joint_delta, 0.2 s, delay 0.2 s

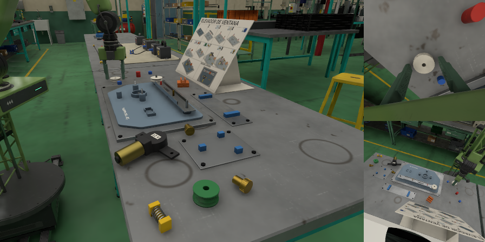R joints -8 28 132 0 21 -88, 622 78 14, 0 0 -100, 100 10 0, 64. Torso joints 561. Base. Camera 1014 -997 301, -7 90 -42, 100 7 -1

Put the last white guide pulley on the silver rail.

R500507503500490500500 B500500500
